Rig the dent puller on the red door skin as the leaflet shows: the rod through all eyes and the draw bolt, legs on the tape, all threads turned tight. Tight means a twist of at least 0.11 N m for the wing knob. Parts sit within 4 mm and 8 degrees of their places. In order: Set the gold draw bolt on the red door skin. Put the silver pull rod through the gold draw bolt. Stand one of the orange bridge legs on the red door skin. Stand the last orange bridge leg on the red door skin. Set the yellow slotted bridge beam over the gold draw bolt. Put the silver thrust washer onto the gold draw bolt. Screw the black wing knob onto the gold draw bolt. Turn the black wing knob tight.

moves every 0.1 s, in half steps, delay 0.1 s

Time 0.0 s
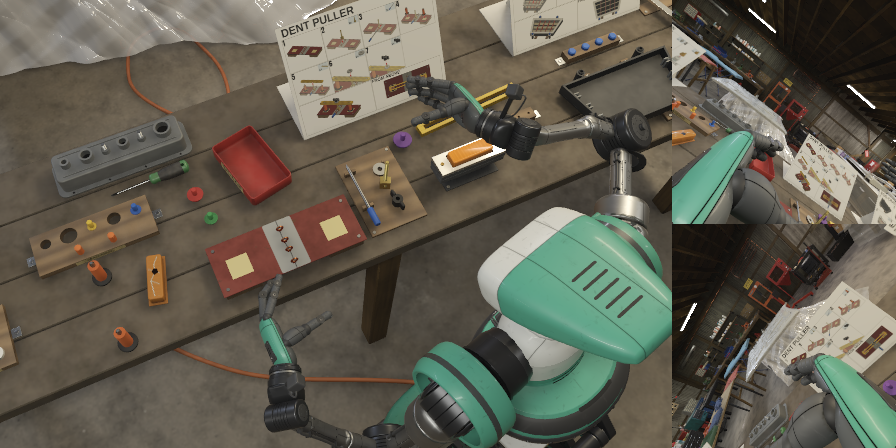C563 R535777459400505500501521598096t515488623i521606624m504606625r487607622l472604602e650813462 L479814369553514583582517445096t515512623i521394624m504394625r487393622l472396602e522882310

hold
R502492498 L502492498e500492488
R502476496e492494498 L502476498e504476472
R504456496502500502500e488484494 L502458498e504454460
R502444496e486474492 L502446498502500502500e504442460
R502442498e488466492 L502444498e500440462
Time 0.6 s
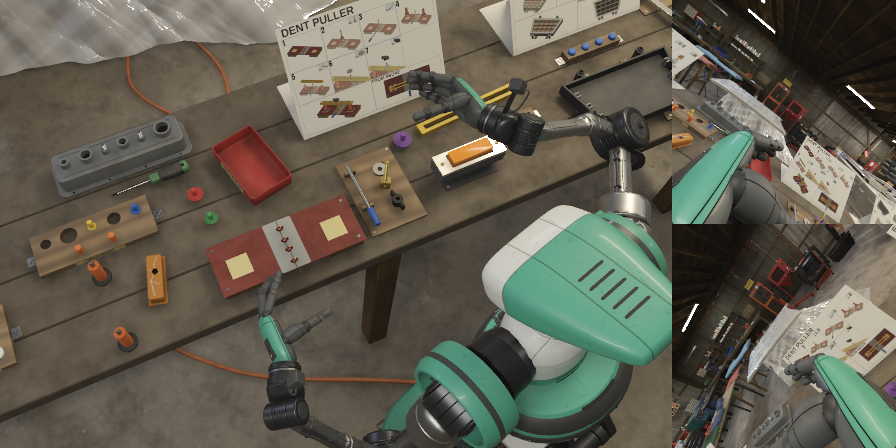C563 R536770458400505499500520598096t515488623i521606624m504606625r487607622l472604602e648810461 L479807369553513583582518445096t515512623i521394624m504394625r487393622l472396602e521874304

R500450502e490468492 L500450500500500500500e502444470
R498462504e494470492 L498460502e506446474
R496474504498500498500e500474490 L498472502e516452476
R496490504e500488494 L498490502498500498500e514472480
R498500502e498500498 Le506490488
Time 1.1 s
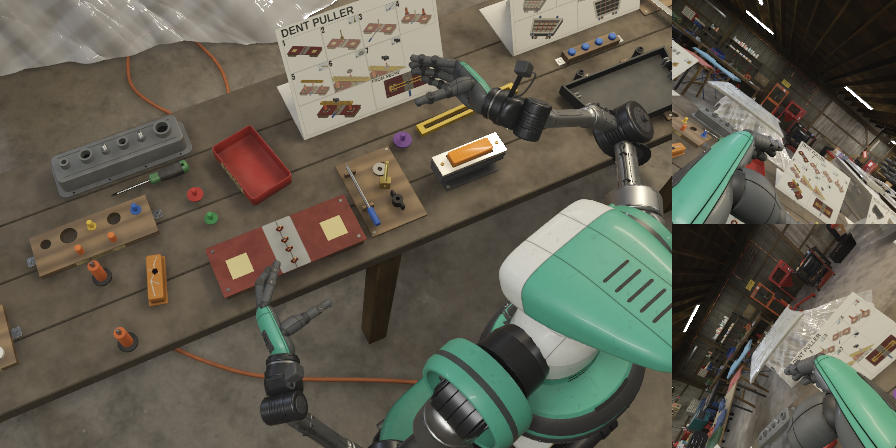C563 R535760459400505499500521598096t515488623i521606624m504606625r487607622l472604602e647803459 L479798369554514583581517445096t515512623i521394624m504394625r487393622l472396602e523862297

hold
hold
hold
hold
hold
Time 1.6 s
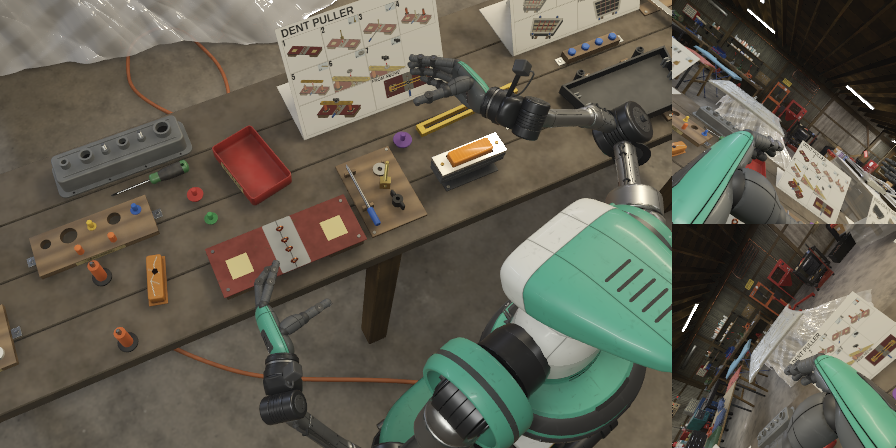C563 R535761459400506499500521598096t515488623i521606624m504606625r487607622l472604602e646804459 L479799369554514583582516445096t515512623i521394624m504394625r487393622l472396602e523862296

Ri501500500r500489501l500498501
Ri502500500m501500500r500458494l502476507
Rm502500500r502436467l506446496
Ri502500500m502500500r503448447l507438468
Rr502477454l504461454
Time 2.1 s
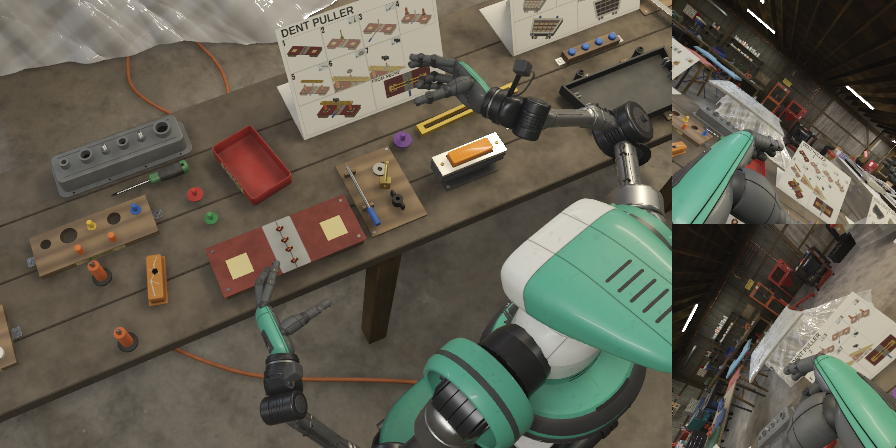C563 R535761459400505499500521598096t515488623i523605624m506606625r489543592l477551599e646804459 L479798369554514583582516445096t515512623i521394624m504394625r487393622l472396602e523862296

Rr501497475l502488462
Rr500500493
Rr500500498
Rr500500498l500500498 B501503498
Rr500500499 B505512491
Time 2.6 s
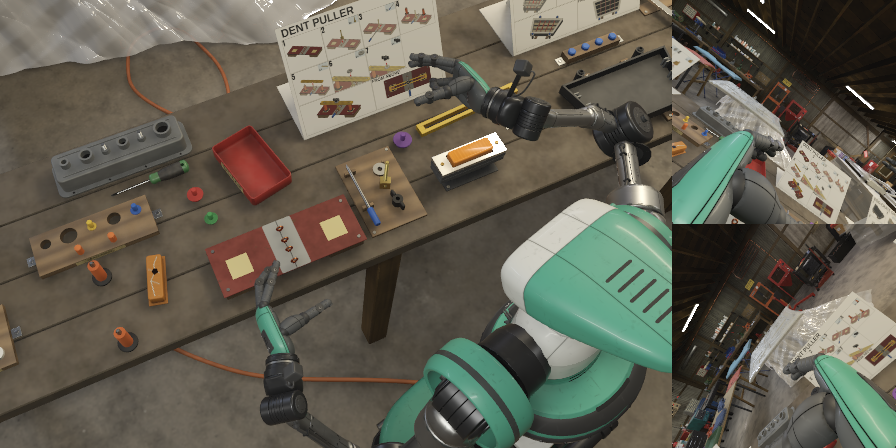C563 R535761459400505499501521598096t515488623i524605624m506606625r490540567l479539561e646804459 L479798370554514583582517445096t515512623i521394624m504394625r487393622l472396602e523862296

B511525483
B517538474
B522548467
B525555461
B527560458
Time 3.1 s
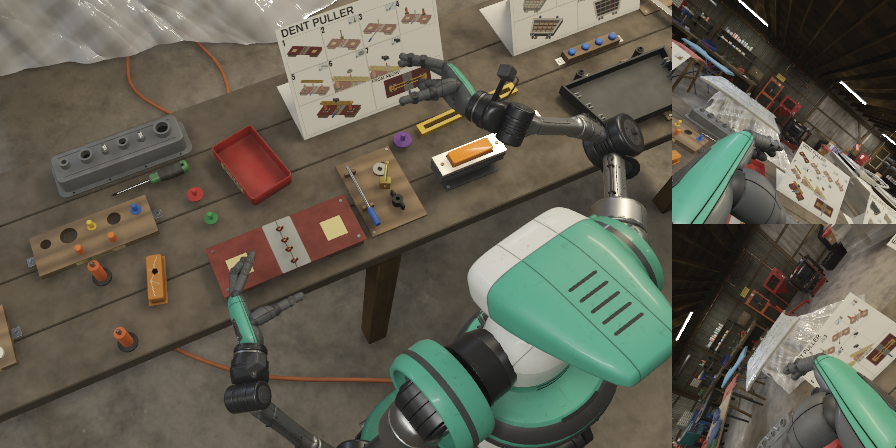C563 R525761459401506509510521597096t515488623i524605624m506606625r490540566l478539560e636804449 L461798375561514578576516437096t515512623i521394624m504394625r487393622l472396602e498862298

R502500502 B528561457
B528560458
B526556461
B523550465
B518540472
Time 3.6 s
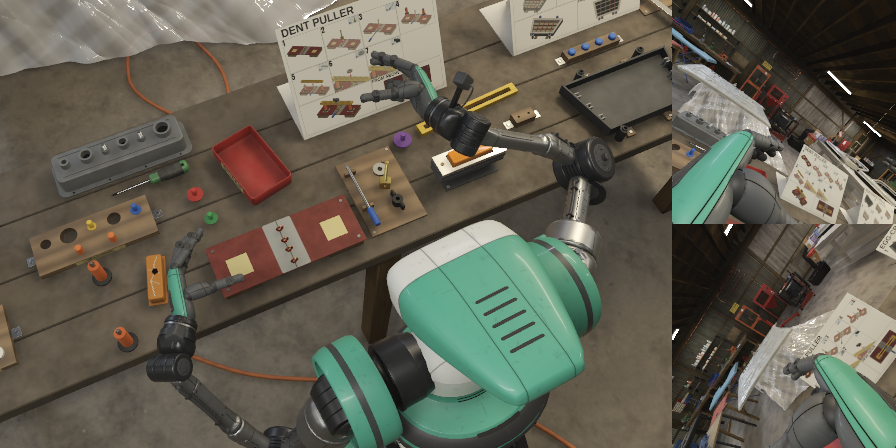C563 R510761461403506522523521595096t515488623i524605624m506606625r490540566l478539560e620804436 L435799387572514569567516427096t515512623i521394624m504394625r487393622l472396602e462862306

B512528481
B506514490
hold
hold
hold
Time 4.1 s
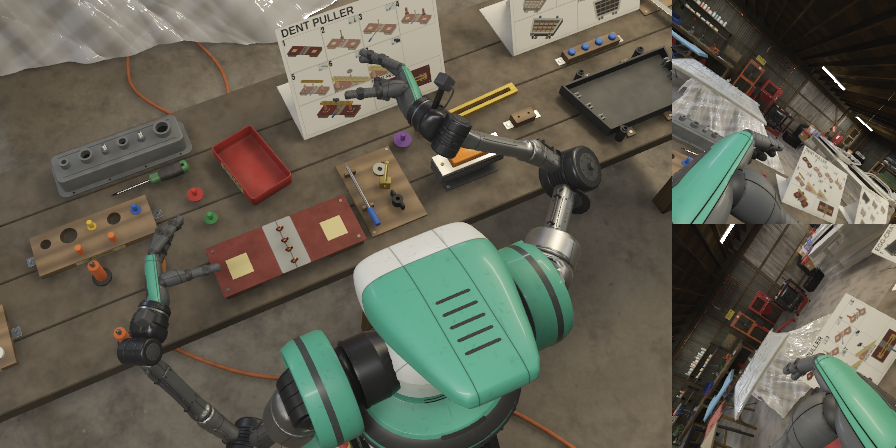C563 R508761462404505526527521594096t515488623i524605624m506606625r490540566l478539560e615804433 L431798391574514566564517425096t515512623i521394624m504394625r487393622l472396602e453862309

hold
hold
hold
hold
hold
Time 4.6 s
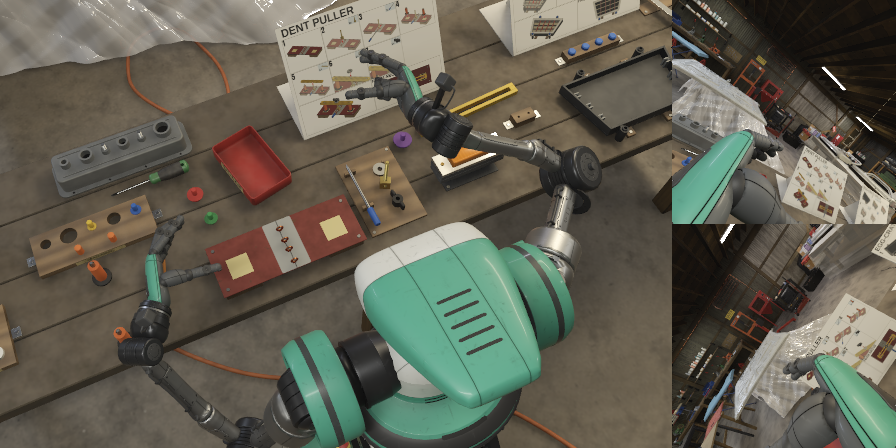C563 R508761462404506526527521594096t515488623i524605624m506606625r490540566l478539560e615804433 L430798391574514566564516425096t515512623i521394624m504394625r487393622l472396602e453862308

hold
hold
hold
R498502498498498500500
R496506496496496500500
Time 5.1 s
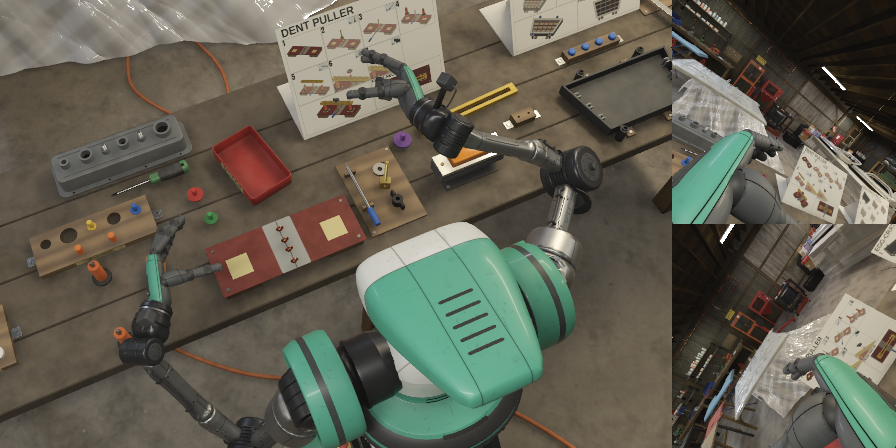C563 R508761462403506526526521594096t515488623i524605624m506606625r490540566l478539560e615804433 L430798391574514566564516425096t515512623i521394624m504394625r487393622l472396602e453862309

R490510492492492502500
R484516486488488502500e506498498
R480522480482482504500e508500496
R478526474478480504500e510502496
R476530468472476506500e510504496
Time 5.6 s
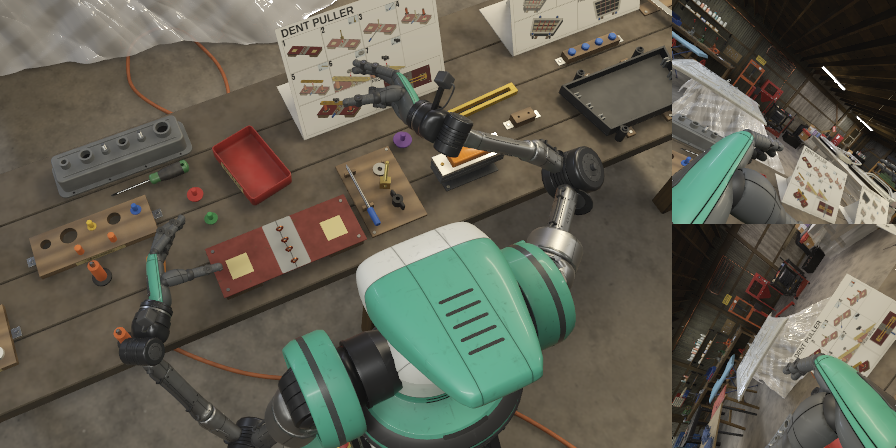C563 R504766458401506514515533593096t515488623i524605624m506606625r490540566l478539560e616805432 L430798391574514566564516425096t515512623i521394624m504394625r487393622l472396602e453862308

R474532462468472508500e508506496
R472532456462470510500e508506496
R474528450456468514500e510506494
R478522444452468516500e514502492
R482516440446468518500e516504492
